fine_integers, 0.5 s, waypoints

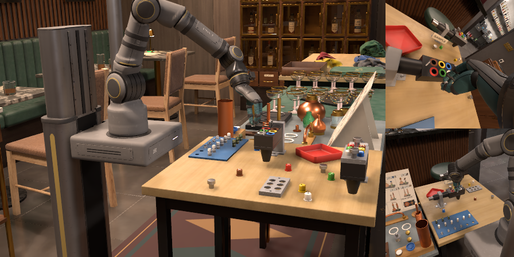R 465 78 126, -1 0 -100, 78 -63 0, 5, tips 13 31 105, 20 49 105, 6 49 106. Base. Camera 857 -1341 488, -38 89 -25, 92 38 -3
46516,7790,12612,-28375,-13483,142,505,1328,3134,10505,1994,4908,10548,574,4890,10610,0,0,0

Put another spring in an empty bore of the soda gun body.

53148,6603,12241,-27214,-15704,-37,0,1324,3759,10284,1939,4673,10471,551,4570,10438,2,2,0
